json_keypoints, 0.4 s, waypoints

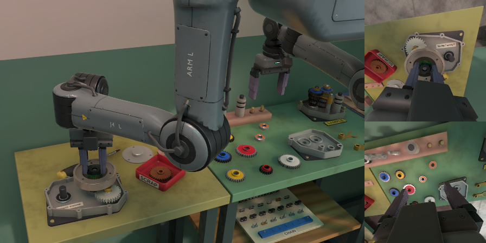R 429 -220 156, 0 0 -100, 0 -100 0, 94. L 320 351 88, 0 0 -100, 31 95 0, 32. Base. Camera -480 511 682, 78 -38 -50, -41 -91 5
{"right": {"points": [428.8, -220.3, 276.1, 428.8, -163.2, 156.1, 428.8, -277.2, 156.0]}, "left": {"points": [319.9, 350.4, 208.2, 327.9, 375.2, 88.2, 312.0, 325.8, 88.2]}, "base": [0.0, 0.0, 0.000]}

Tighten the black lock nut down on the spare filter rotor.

{"right": {"points": [428.4, -220.7, 276.3, 428.4, -163.6, 156.3, 428.4, -277.6, 156.3]}, "left": {"points": [319.2, 350.4, 209.9, 305.4, 372.1, 89.9, 332.9, 328.1, 90.0]}, "base": [0.0, 0.2, 0.000]}
